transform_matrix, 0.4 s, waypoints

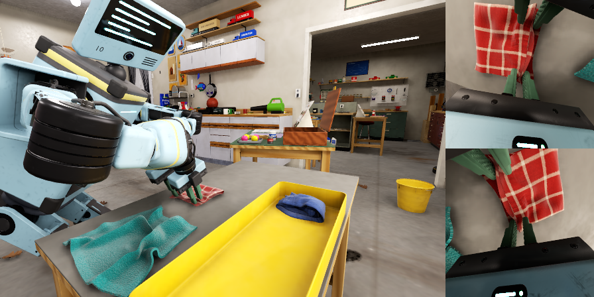R 418 -156 21, 21 34 -92, 72 58 38, 14. L 350 -88 21, 37 16 -92, -69 -61 -38, 13. Base. Camera 449 -814 302, 9 98 -18, 100 -9 -2
right matrix: -0.657 0.724 0.210 0.418 0.744 0.578 0.335 -0.156 0.121 0.376 -0.918 0.021; gripper: 0.014
left matrix: 0.619 -0.691 0.372 0.350 -0.776 -0.611 0.155 -0.088 0.120 -0.385 -0.915 0.021; gripper: 0.013
base: 0.000 0.000 0.000

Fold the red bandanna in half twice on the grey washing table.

right matrix: -0.646 0.763 0.036 0.401 0.753 0.628 0.197 -0.172 0.128 0.154 -0.980 0.025
left matrix: 0.627 -0.751 0.208 0.330 -0.770 -0.638 0.017 -0.102 0.120 -0.171 -0.978 0.025
